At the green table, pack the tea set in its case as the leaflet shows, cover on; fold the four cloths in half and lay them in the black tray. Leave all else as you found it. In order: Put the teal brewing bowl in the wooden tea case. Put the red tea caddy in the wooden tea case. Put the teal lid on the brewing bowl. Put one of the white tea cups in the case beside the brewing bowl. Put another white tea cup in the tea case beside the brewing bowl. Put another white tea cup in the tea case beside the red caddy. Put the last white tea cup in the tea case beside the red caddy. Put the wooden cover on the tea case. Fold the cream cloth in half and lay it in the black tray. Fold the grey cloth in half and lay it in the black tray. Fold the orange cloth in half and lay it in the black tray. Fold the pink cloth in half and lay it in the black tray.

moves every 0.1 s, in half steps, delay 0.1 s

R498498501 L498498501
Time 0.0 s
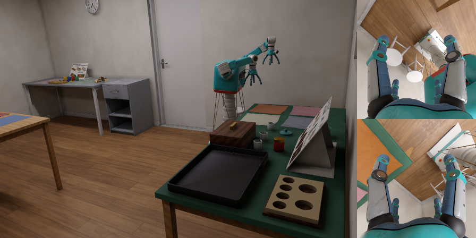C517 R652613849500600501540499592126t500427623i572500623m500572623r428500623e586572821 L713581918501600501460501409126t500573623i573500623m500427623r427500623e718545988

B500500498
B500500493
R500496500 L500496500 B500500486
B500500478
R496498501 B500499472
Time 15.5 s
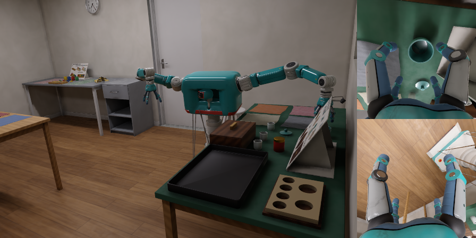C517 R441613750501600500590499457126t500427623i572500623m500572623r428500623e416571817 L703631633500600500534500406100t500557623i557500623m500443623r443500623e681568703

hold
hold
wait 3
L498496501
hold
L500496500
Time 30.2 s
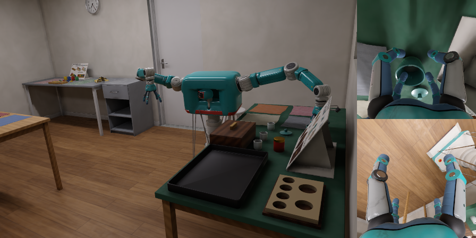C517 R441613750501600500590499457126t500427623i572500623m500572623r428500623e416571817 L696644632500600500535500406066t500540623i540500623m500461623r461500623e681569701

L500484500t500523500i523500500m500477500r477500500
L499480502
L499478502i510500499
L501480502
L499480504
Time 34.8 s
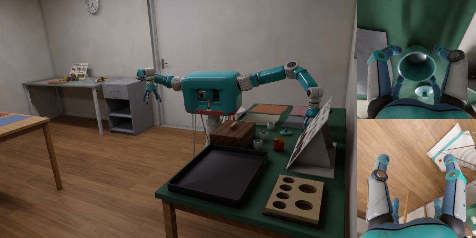C517 R441613750501600500590499457126t500427623i572500623m500572623r428500623e416571817 L689647639500600500534500406085t500550623i545500623m500452623r454500623e684569708

Lt500496500i495500500m500505500r505500500
Lt500496500i495500500m500505500r505500500
Lt500496500i495500500m500505500r505500500
Lt500495500i500500501m500505500r505500500
Lt500495500i501500500m500505500r501500500
Lt500499500m500505500
Li499500500m500501500r501500500
Lt500491499i487500498m500512498r513500498
Lt500482496i475500493m500523493r525500493
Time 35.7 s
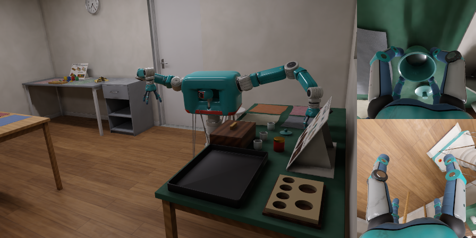C517 R441613750501600500590499457126t500427623i572500623m500572623r428500623e416571817 L689647639500600500534500406069t500543623i541500623m500461623r460500623e684569708

Lt500476494i468500489m500531489r532500489
Lm500530489
Lt500478494r530500489
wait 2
L501474504
L498450506
L493428511500504500500
L484416514500510500500
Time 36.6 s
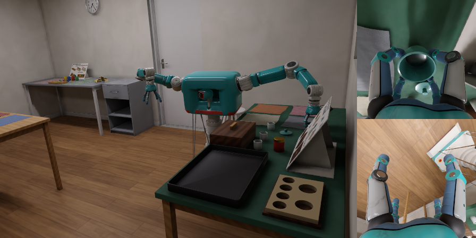C517 R441613750501600500590499457126t500427623i572500623m500572623r428500623e416571817 L689641640500600500534500406066t500542623i540500623m500463623r462500623e685568712

L473422518500520500500
L460434521500530500500e508506525
L446444523500534500500
L438452525500534500500
L435462527502534501500
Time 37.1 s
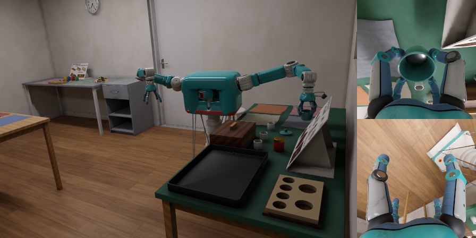C517 R441613750501600501591499457126t500427623i572500623m500572623r428500623e416571817 L680623644500600499514499401066t500542623i540500623m500463623r462500623e687568718

L436470523500536500500
L439478519500536500500
L440482516500534500500
L440486509499534502500
L439488503501536502500
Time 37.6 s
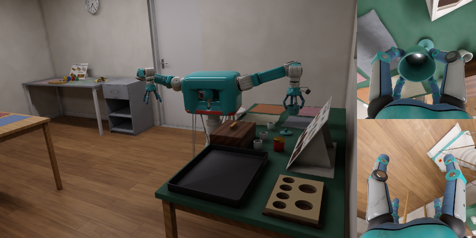C517 R441613750501600500590499457126t500427623i572500623m500572623r428500623e416571817 L663616650501600500480500402066t500542623i540500623m500463623r462500623e687568719

L436488498500536500500
L433490495500534500500
L432492491500534500500
L437492488500532500500
L447494488499528502500
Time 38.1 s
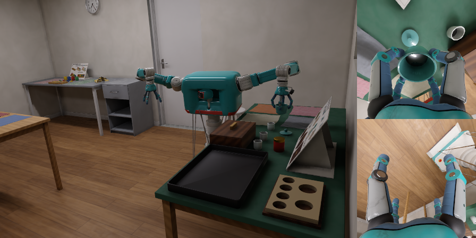C517 R441613750501600500590499457126t500427623i572500623m500572623r428500623e416571817 L645614649500600500449500414066t500541623i540500623m500463623r462500623e684566711

L461496492499520502500
L480496497500510500500
hold
hold
hold
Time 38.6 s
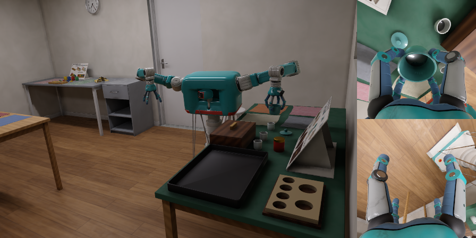C517 R441613750501600500590499457126t500427623i572500623m500572623r428500623e416571817 L636614647500600500436500423066t500541623i540500623m500463623r462500623e681565705

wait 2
L502498501
hold
Li469501489m501530489r529501489
Li469501489m501530489r529501489
Li469501489m501530489r529501489
Li469501489m501530489r529501489 B500500495
Li469501489m502530489r529501489 B500500484
Li469501489m502530489r529501489 B500500472
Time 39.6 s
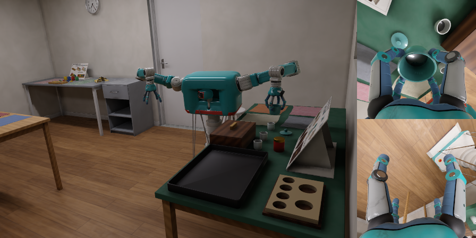C517 R441613751501600500590499456126t500427623i572500623m500572623r428500623e416571819 L634614646500600500435500424066t500541623i540500623m500463623r462500623e680565703

L499496502i469501489m502530489r529501489 B500499470
R499498502 Li469501489m502530489r529501489 B500498482
R501498498 L500498500i469501489m502530489r529501489 B503497494
L503496503i469501489m502530489r529501489 B508497499
R499498502 Li469501489m502530489r529501489 B513497502
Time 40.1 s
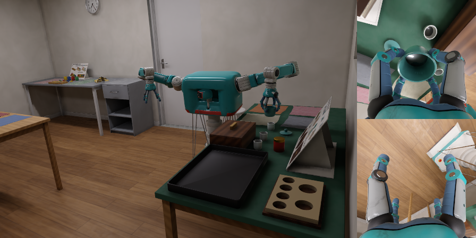C517 R439613757501600500587499451126t500427623i572500623m500572623r428500623e419571826 L626614640500600500430500428066t500541623i540500623m500463623r462500623e675565694

Li469501489m502530489r529501489 B519497504
Li469501489m502530489r529501489 B525497507
Li469501489m502530489r529501489 B531497511
Li469501489m502530489r529501489 B536497513
Li469501489m502530489r529501489 B542498514
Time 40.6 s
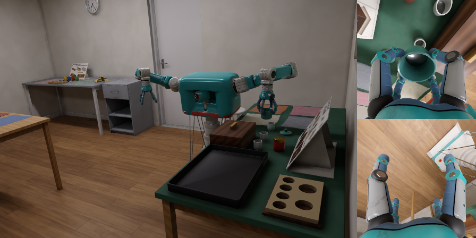C517 R431613746501600500586499449126t500427623i572500623m500572623r428500623e412571815 L616614626500600500429500429066t500541623i540500623m500463623r462500623e666565679

Li469501489m502530489r529502489 B547498514
Li469501489m502530489r529502489 B551499514
Li469501489m502530489r529502489 B554499514
Li469502489m502530489r529502489 B558500514
Li469502489m502530489r529502489 B563501514
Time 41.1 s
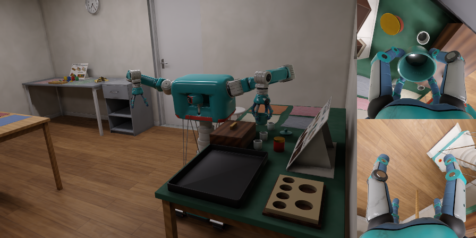C517 R416613721501600500586499449126t500427623i572500623m500572623r428500623e397571790 L601613601500600500429500429066t500541623i540500623m500463623r462500623e651565654

Li469502489m502530489r529502489 B565501513
Li469502489m502530489r529502489 B567502511
Li469502489m502530489r529502489 B569503510
Li469502489m502530489r529502489 B572503508
Li469502489m503530489r529502489 B571503505
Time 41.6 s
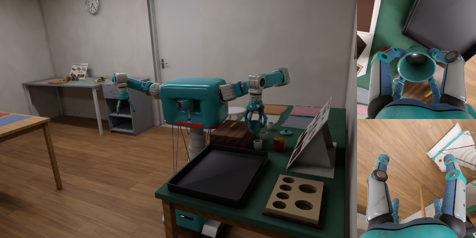C517 R397613686501600500587499451126t500427623i572500623m500572623r428500623e377571755 L584614569500600500431500428066t500541623i540500623m500463623r462500623e634565623

Li469502489m503530489r529502489 B572503503
Li469502489m503530489r529502489 B572503500
Li469502489m503530489r529502489 B571503498
Li469502489m503530489r529502489 B570503496
Li469502489m503530489r529502489 B569503495
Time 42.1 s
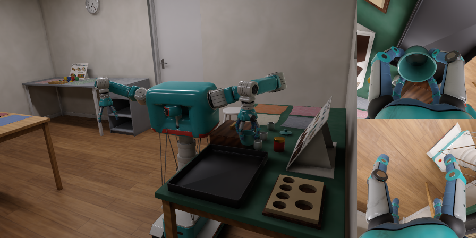C517 R378613650501600500588499452126t500427623i572500623m500572623r428500623e357571718 L567614536500600500432500427066t500541623i540500623m500463623r462500623e616565591

Li469502489m503530489r529502489 B566502494
Li469502489m503530489r529502489 B565502493
Li469502489m503530489r529502489 B561502493
Li469502489m503530489r529502489 B557502493
Li469502489m503530489r529502489 B553501493
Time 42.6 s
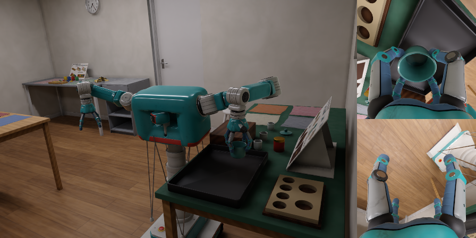C517 R363613621501600500588499453126t500427623i572500623m500572623r428500623e343571693 L552614508500600500432500427066t500541623i540500623m500463623r462500623e602565566

Li469502489m503530489r529502489 B549501492
Li469502489m503530489r529502489 B545501491
Li469502489m503530489r529502489 B540501491
Li469502489m503529489r529502489 B534500491
Li469502489m503529489r529502489 B529500491
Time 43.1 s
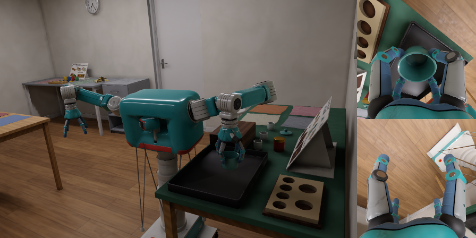C517 R351613599501600501588499453126t500427623i572500623m500572623r428500623e330571669 L540614486500600500432500426066t500541623i540500623m500463623r462500623e590565543

Li469502489m503529489r529502490 B524500491
Li469502489m503529489r529502490 B518500491
Li469502489m503529489r529502489 B511500491
Li469502489m503529489r529502489 B505500493
Li469502489m503529489r529502490 B501499500
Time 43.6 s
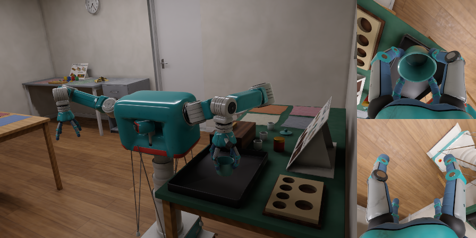C517 R346613591501600501588499452126t500427623i572500623m500572623r428500623e325571660 L534614477500600500432500427066t500542623i540500623m500463623r462500623e584565532

Li469502489m503529489r529502490 B500499514
Li469502489m503529489r529502490 B500499532
R501498498 L502498501i469502489m503529490r529502490 B500499548
L504498501i469502489m503529490r529502490 B500500559
R501498498 Li468502489m503529489r529502490 B500502567
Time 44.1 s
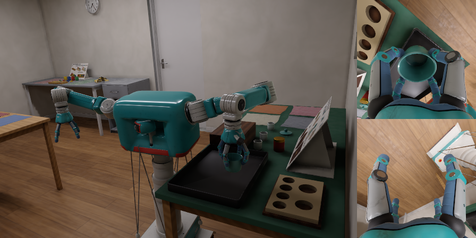C517 R348613580501600500592499460126t500427623i572500623m500572623r428500623e321571650 L546614484500600500439500421066t500542623i540500623m500463623r462500623e588565540

Li468502489m504529489r529502490 B499503571
Li468502489m504529490r529502490 B499505571
Li468502489m504529490r529502490 B500507570
R502498499 L502498501i468502489m504529490r529502490 B500509566
L500498500i468502489m504529490r529502490 B500510558
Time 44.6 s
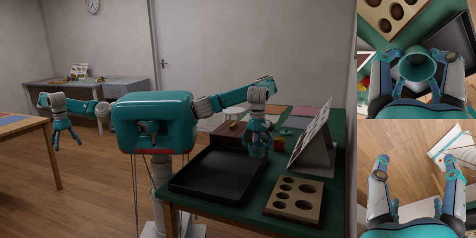C517 R359613550501600501599499487126t500427623i572500623m500572623r428500623e314572605 L577614513500600500463500407066t500542623i540500623m500463623r462500623e602566582

R499498502 Li468502489m504529490r529502490 B501512548
R499498502 Li468502489m504529490r529502490 B501513535
Li468502489m504529490r529502490 B502514522
L498496499i468502489m504529490r528502490
R497498503 L499496498i468502489m504529490r528503490
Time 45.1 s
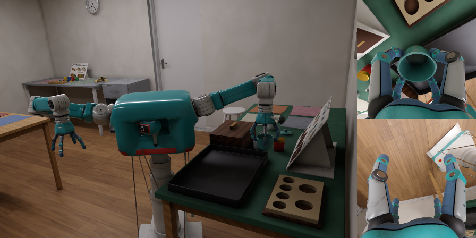C517 R366613539501600501600499499126t500427623i572500623m500572623r428500623e315572589 L586614527500600500474500403066t500542623i540500623m500463623r462500623e603566598

Li468502489m504529490r528503490
Li468502489m504529490r528503490
Li468502489m504529490r528503490
Li468502489m504529490r528503490
L499498502i468502489m504529490r528503490
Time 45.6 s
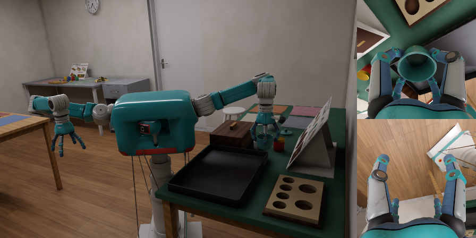C517 R366613539501600501600499499126t500427623i572500623m500572623r428500623e315571589 L586614527500600500474500403066t500542623i540500623m500463623r462500623e603565598

Lt500478494i468502489m504529490r528503490
Li468502489m504529490r528503490
Li468502489m504529490r528503490
L503498495500502500500i468503489m504529490r528503490 B500500500
L514500479500510500500i468503489m504529490r528503490
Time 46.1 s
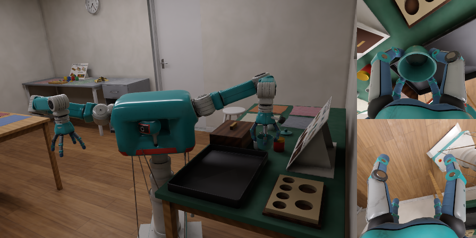C517 R366613539501600501600499499126t500427623i572500623m500572623r428500623e315571590 L586614526500600500473500404066t500542623i540500623m500463623r462500623e603565597

L524502463498518499500i468503489m504529490r528503491
R501498498 L534508441498526499500i468503489m504529490r528503491
L540512432500532500500i468503489m504529490r528503491
L541514436500534500500i468503489m504529490r528503491
L538514442498534499500i468503488m504529490r528503490
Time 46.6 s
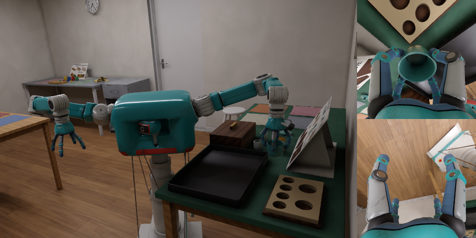C517 R366613539501600501600499499126t500427623i572500623m500572623r428500623e315571590 L595617511499600501450500414066t500542623i540500623m500463623r462500623e602566583

R500498500 L537516445499534498500i468503488m504529490r528503490
L536516449499532498500i468503489m504529490r528503491
L534518455498532499500i469503489m504529490r528503490
L531518459498534499500i468503489m504529490r528503490
L530520462498534499500i468503489m504529490r528503490
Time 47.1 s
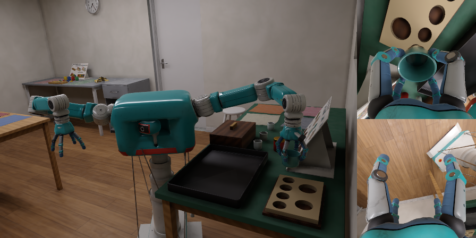C517 R366613539501600501600499499126t500427623i572500623m500572623r428500623e315571589 L604623498500600500427500431066t500542623i540500623m500463623r462500623e600568572

L530524464498534499500i468503489m504528490r528503490
L529526466499534498500i468503489m504528490r528503491
L527526468499534498500i468503489m504528490r528503491
L526528472500534500500i468503489m504528490r528503491
L522526479500530500500i468503489m504528490r528503490
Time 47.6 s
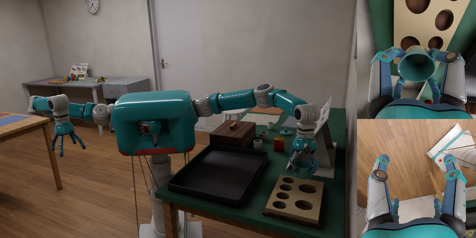C517 R366613539501600501600499499126t500427623i572500623m500572623r428500623e315571589 L612631488500600500409500458066t500541623i540500623m500463623r462500623e596573560

L516522486498524499500i468503489m504528490r528503490
R499496504 L509512490498518499500i468503489m504528490r528503491
Li468503489m504528490r528503491
L500498500i468503489m504528490r528503491
Li468503489m504528490r528503491
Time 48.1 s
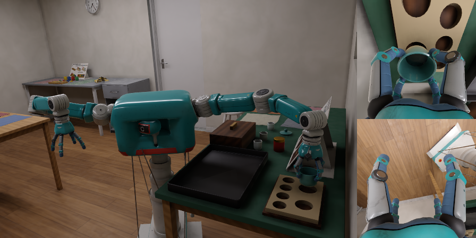C517 R366613539501600501600499499126t500427623i572500623m500572623r428500623e315571589 L615635485500600500403500474066t500541623i540500623m500463623r462500623e593578554

Li468503489m504528490r528503491
Lt500477494i468503489m504528490r528503491
L501500502i468503489m504528490r528503491
L501506502i468503489m504528490r528503491
L501510502i468503489m504528490r528503491
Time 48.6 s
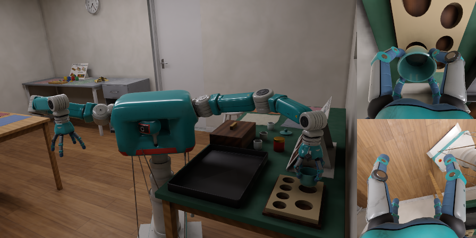C517 R366613539501600501600499499126t500427623i572500623m500572623r428500623e315571589 L615636485500600500404500474066t500541623i540500623m500463623r462500623e593578555

L501512502i468503489m504528490r528503491
L499512502i468503489m504528490r528503491
L499514502i468503489m505528490r528503491e499498498
L499514502i468503489m505528490r528503491e499498498
R499498502 L499510502i468503489m505528490r528503491e500502500
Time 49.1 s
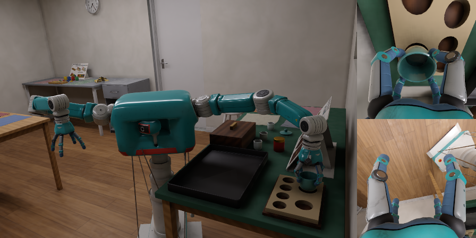C517 R366613539501600501600499499126t500427623i572500623m500572623r428500623e315571589 L615641485500600500404500474066t500541623i540500623m500463623r462500623e593579554

L499508502i468503489m505528490r528503491e501506502
L499504502i468503489m505528490r528503491
Li468503489m505528490r527503491
L502498501i468503489m505528490r527503491
Li468503489m505528490r527503491
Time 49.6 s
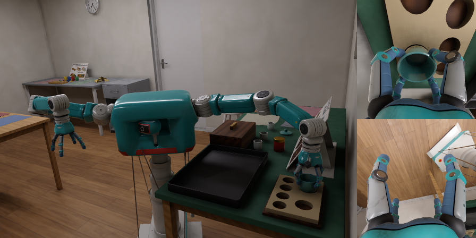C517 R366613539501600501600499499126t500427623i572500623m500572623r428500623e315571589 L615643485500600500404500474066t500541623i540500623m500463623r462500623e593579554

Li468503489m505528491r527503491
L499498502i468503489m505528491r527503491
L499502502i468503489m505528490r527503491
L499508502i468503489m505528490r527503491
L500510500i468503489m505528490r527503491
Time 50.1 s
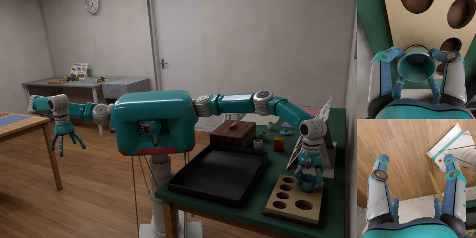C517 R366613539501600501600499499126t500427623i572500623m500572623r428500623e315571589 L616644485500600500404500474066t500541623i540500623m500462623r462500623e593580554

L500508500i468503489m505528491r527503491
Li468503489m505528490r527503491
Li468503489m505528490r527503491
Li468503489m505528491r527503491
Li468503489m505528491r527503491
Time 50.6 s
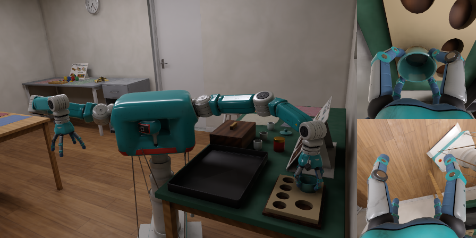C517 R366613539501600501600499499126t500427623i572500623m500572623r428500623e315571589 L615645485500600500404500474066t500541623i540500623m500462623r462500623e593581554

L500502500t500486497i480502495m503518496r517502496
Lt500498500i496500500m501503500r503500500
Lt500501500i501500500m500499500r499500500
Lt500502500i502500500m500498500r498500500
Lt500503500i503500500m500497500r497500500
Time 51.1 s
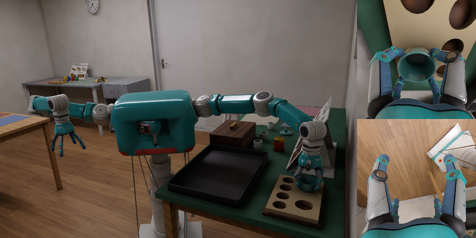C517 R366613539501600501600499499126t500427623i572500623m500572623r428500623e315571589 L615645485500600500404500474070t500543623i542500623m500461623r460500623e593581554

Lt500506500i506500500m500492500r492500500
L501498502t500512500i512500500m500485500r486500500
Lt500508500m500488500
Li507500500
hold
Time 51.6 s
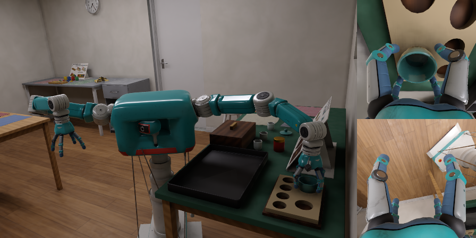C517 R366613539501600501600499499126t500427623i572500623m500572623r428500623e315571589 L616646485500600500404500474094t500554623i553500623m500447623r447500623e593581554

hold
hold
hold
hold
L499474502
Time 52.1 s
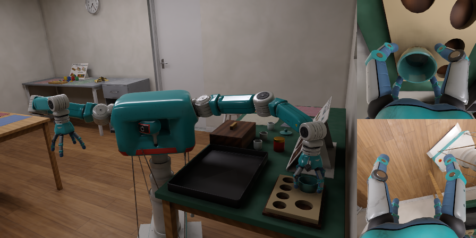C517 R366613539501600501600499499126t500427623i572500623m500572623r428500623e315571589 L616646485500600500404500474094t500554623i554500623m500446623r446500623e593581554

L497448503
L488428515
L475424531
L465436555
L458454574
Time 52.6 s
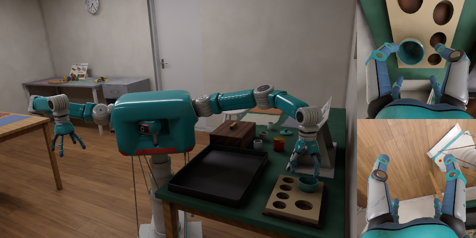C517 R366613539501600501600499499126t500427623i572500623m500572623r428500623e315571589 L612630490500600500404500474095t500554623i554500623m500446623r446500623e595574559

L463472587
L472486594
L483494599502502501500
L493498599
L501500599
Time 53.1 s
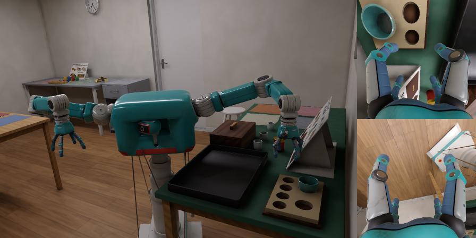C517 R366613539501600501600499499126t500427623i572500623m500572623r428500623e315571589 L605625515501600500403501474095t500554623i554500623m500446623r446500623e603567585

L507500599
L516502599e494498596
L521504594499502502500
L522502576
L518502552
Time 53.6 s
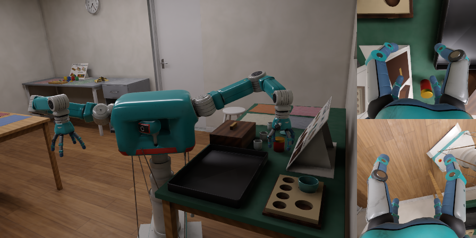C517 R366613539501600501600499499126t500427623i572500623m500572623r428500623e315571589 L609626543500600499403500475095t500554623i554500623m500446623r446500623e601565616

L510500525
hold
hold
hold
hold
B500500501
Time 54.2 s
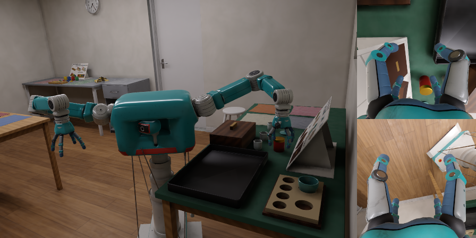C517 R366613539501600501600499499126t500427623i572500623m500572623r428500623e315571589 L610627546500600500403500475095t500554623i554500623m500446623r446500623e600565618

B500500510
B500500526
R502498501 L501498504 B500500544
B500501557
L501498502 B500502563
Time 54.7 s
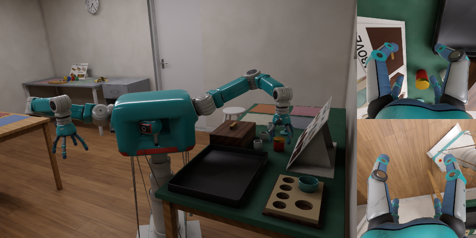C517 R374613529501600501600499510126t500427623i572500623m500572623r428500623e318571573 L616627563500600500406500465095t500554623i554500623m500446623r446500623e598565634

L501498502 B500503562
B500505553
B500506539
L499498498 B500507522
hold
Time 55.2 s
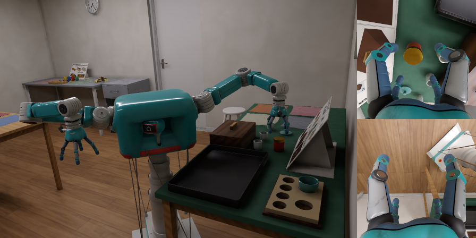C517 R388613516500600501597499526126t500427623i572500623m500572623r428500623e325571551 L621627589500600500413500450095t500554623i554500623m500446623r446500623e592565655

R497498503 L499496498
hold
hold
hold
hold
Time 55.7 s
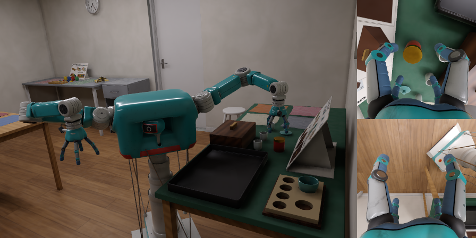C517 R388613515500600501596499526126t500427623i572500623m500572623r428500623e325571550 L621626589500600500414500450095t500554623i554500623m500446623r446500623e591565656

B500500500
L504504501
L508512502
L512520503
L514526504
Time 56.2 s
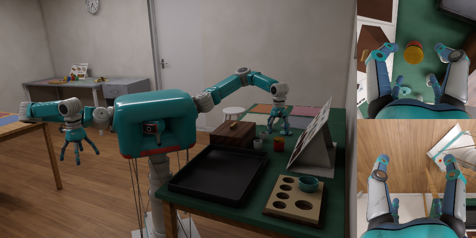C517 R388613515500600501596499526126t500427623i572500623m500572623r428500623e325571550 L622629590500600500414500450095t500554623i554500623m500446623r446500623e592565656

L510528503
L506530502
L501532502
L499530502
L498530499
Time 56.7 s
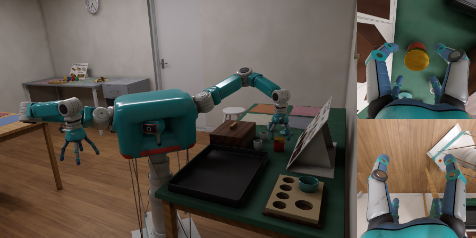C517 R388613515500600501596499526126t500427623i572500623m500572623r428500623e325571550 L624638590500600500414500450095t500554623i554500623m500446623r446500623e593565654

L500530500
L500524500
L500516500
L499508502
hold
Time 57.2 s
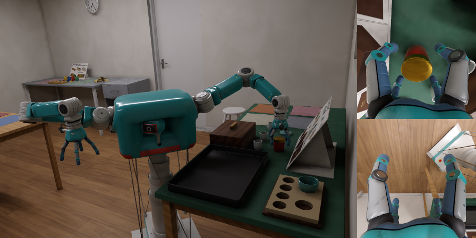C517 R388613515500600501596499526126t500427623i572500623m500572623r428500623e325571550 L624645590500600500414500450095t500554623i554500623m500446623r446500623e594565652

hold
hold
Lt500493500i496500500m500505500r505500500
hold
Lt500495500i496500500m500505500r505500500
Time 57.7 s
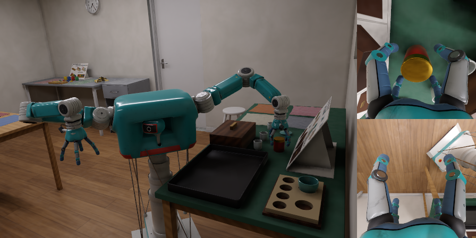C517 R388613515500600501596499526126t500427623i572500623m500572623r428500623e325571550 L624645590500600500414500450089t500551623i553500623m500448623r448500623e594565652

Li495500500m500505500r505500500
Lm500505500r505500500
Li495500500m500505500r505500500
Lt500498500i495500500m500505500r505500500
Lt500497500i495500500m500505500r505500500
